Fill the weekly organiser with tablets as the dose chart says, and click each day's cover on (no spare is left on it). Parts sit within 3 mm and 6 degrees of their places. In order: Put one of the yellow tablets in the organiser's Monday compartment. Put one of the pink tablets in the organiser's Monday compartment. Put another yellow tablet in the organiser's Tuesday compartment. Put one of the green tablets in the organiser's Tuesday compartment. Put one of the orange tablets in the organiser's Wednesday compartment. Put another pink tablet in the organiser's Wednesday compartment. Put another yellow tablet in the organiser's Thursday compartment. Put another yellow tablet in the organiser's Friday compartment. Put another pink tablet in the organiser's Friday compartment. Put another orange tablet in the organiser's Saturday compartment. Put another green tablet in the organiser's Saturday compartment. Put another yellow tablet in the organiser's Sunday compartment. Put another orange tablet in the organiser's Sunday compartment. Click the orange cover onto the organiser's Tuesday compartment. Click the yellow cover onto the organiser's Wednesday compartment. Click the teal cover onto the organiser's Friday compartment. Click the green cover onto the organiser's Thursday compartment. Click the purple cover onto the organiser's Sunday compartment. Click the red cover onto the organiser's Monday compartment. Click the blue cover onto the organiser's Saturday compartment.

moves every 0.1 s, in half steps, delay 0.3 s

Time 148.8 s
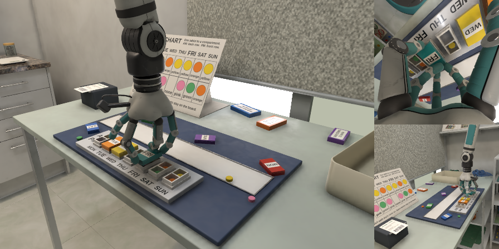C524 R480580396501600501567498574049t500448647i611464630m513518647r487518647l507502633e455421371

hold
R501500497501500502500
R501502497
R501506497501502502500
R499510496
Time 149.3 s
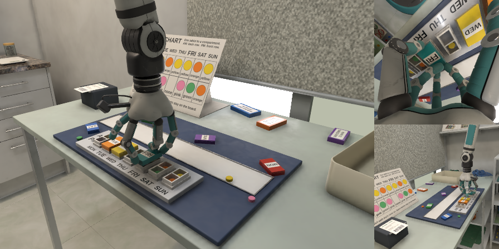C524 R480581396501600501567498574049t500448647i611464630m513518647r487518647l507502633e456422372

R499512496
R501512497
R501516497
R499520498
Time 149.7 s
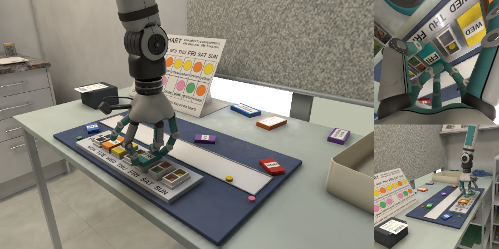C524 R480583396500600502568499573049t500448647i611464630m513518647r487519647l507502633e457424372

R499522496t500501499m500500499r499500500
R499522496t500502499r498500500
R499518498t500504499m501500501r497500501l498499503
R499510498t500506499i501500499m501499501r497499501l495498507
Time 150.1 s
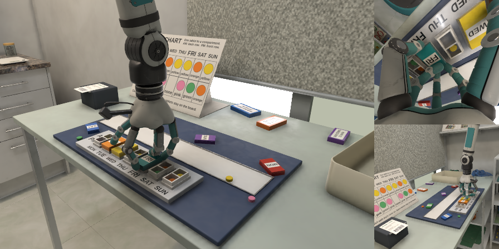C524 R480586396500600502568499573048t500448647i611464630m513518646r488518646l507503632e458426374

R499500498t500508499i502500499m501498501r496498501l493497508
R499490498t500510500r495498502l491497509
R499490498
R499492498t500502500i499500500m499499498r503499498l497499503
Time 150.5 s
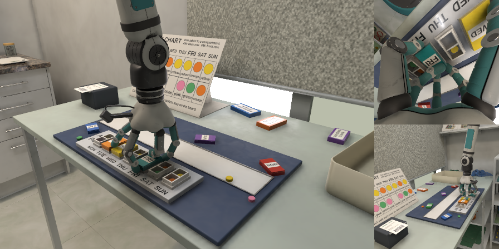C524 R480587396500600502568499573050t500447646i611464630m513519647r487519647l510503629e459426374

Rt500503499m498497497r506498496l497499503
R501496497t500504498r507498496l497499503
Rt500506498m498496497r506497496
Rt500507497m498495497r504496497
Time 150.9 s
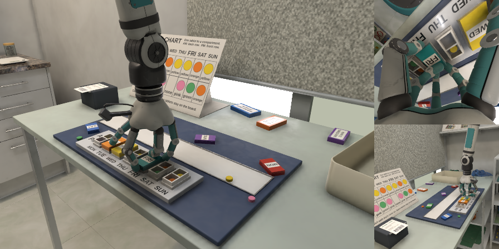C524 R480585396500600502568499573051t500447647i612464629m514519647r485520648l507502633e458425373

Rt500509498m498494498r501495499
hold
Rt500488501i502499499m503504500r496506500l500500499
Rt500478499m504506499
Rt500472497r497506499
Rt500491499r497504500
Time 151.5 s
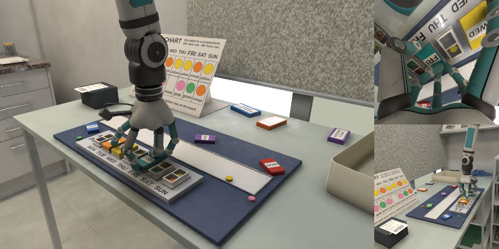C524 R480585396500600502568498573048t500447646i610464631m513518646r490519646l506502634e458425373

Rt500505501m500500501r498499501l500500501
Rt500511502m499498501
Rr499497501
hold
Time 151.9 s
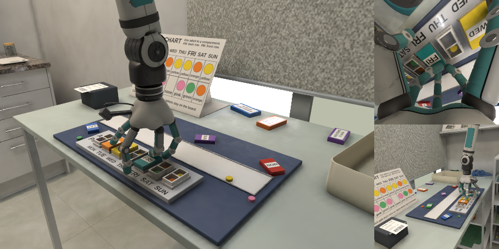C524 R480585396500600502568499573072t500425645i612463629m517524645r486525645l507502632e458425373

Rr500498501
hold
hold
R500478500
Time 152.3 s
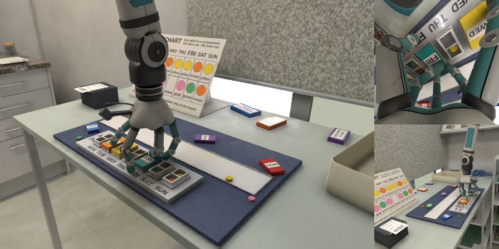C524 R480585396500600502568499573064t500434646i612463630m516522646r485522647l507502633e458425373

R498460511500502500500
R495462544500514500500
R491476578500532500500
R491488600500550500500
R491496606500562500500
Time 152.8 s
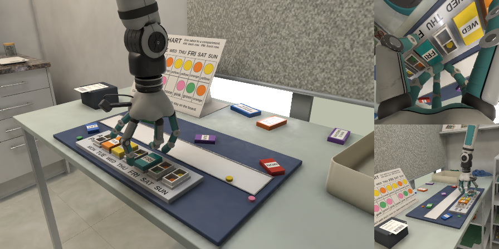C524 R479579401500600502571499570063t500434646i612463630m516522646r485521647l507502633e454421373

R489498607500566500500
R488498605502568499500
R490498604502568499500
R491498606500568500500
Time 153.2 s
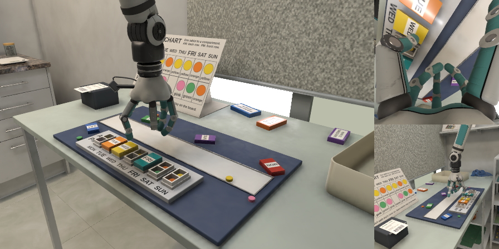C524 R477578424501600501594499533063t500434646i612463630m516522646r485521647l507502633e448426382

R489498607500568500500
R488498605502566499500
R491504600502554499500
R492512586502538499500
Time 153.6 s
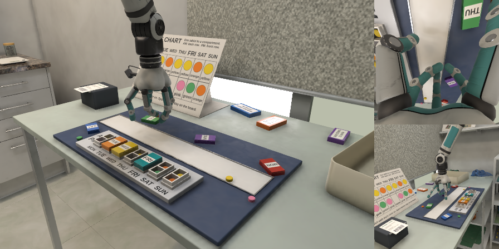C524 R475578448502600499598498482063t500434646i612463630m516522646r485521647l507502633e444436392

R495522555503520501500
R498526524
R500518504
hold
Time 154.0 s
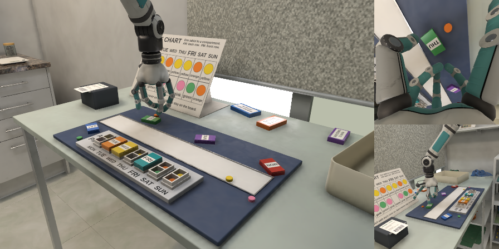C524 R473581467501600499588498453063t500434646i612463630m516522646r485521647l507502633e441449399

hold
hold
hold
R501512497
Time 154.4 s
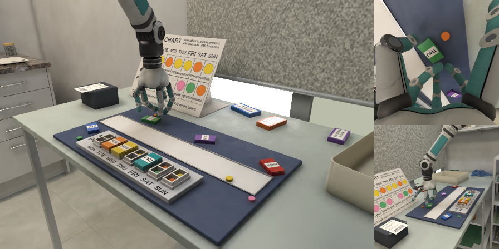C524 R473584468501600499588499453063t500434646i612463630m516522646r485521647l507502633e441451400

R499526496
R499526496
R499518498
R500510496
hold
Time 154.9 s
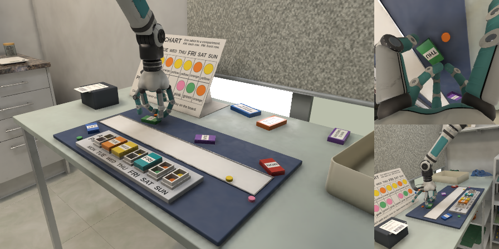C524 R473588468501600499588499453063t500434646i612463630m516522646r485521647l507502633e442455401

R499496498
hold
hold
hold
